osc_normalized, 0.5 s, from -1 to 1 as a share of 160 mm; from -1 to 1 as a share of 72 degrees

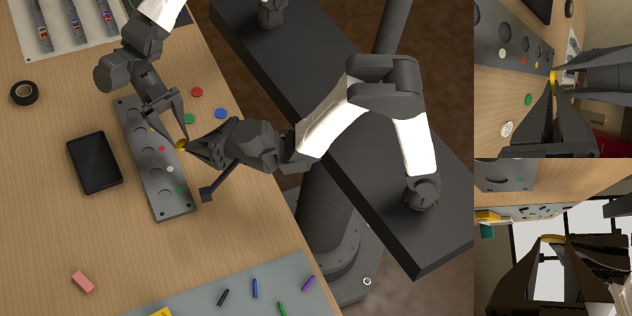R 448 -42 112, -10 89 -45, -98 -2 19, 29. L 442 -16 109, 35 -87 -35, 20 -30 93, 5. Camera 771 685 1231, -30 -47 -83, -86 50 3

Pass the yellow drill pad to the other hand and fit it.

[0.000, -0.018, 0.001, 0.001, 0.003, 0.002, -0.24, 0.001, -0.001, 0.002, 0.000, 0.000, 0.000, 0.92]
